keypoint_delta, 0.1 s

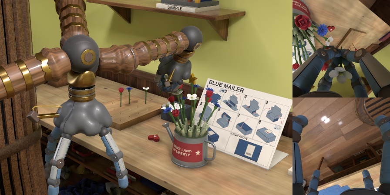R -138 489 854, 0 100 0, 49 0 87, 195, tips 0 -110 179, 109 0 179, 0 109 179, -109 0 179. L 79 486 1494, -26 78 56, -88 5 -48, 0, tips 0 9 179, 10 0 179, 0 -10 179, -10 0 178. Camera 816, 1 34 94, 100 -2 0

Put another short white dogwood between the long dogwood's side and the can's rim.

R500500500 L527505448496489512498491509t500491495i492500495m499515491r512500493
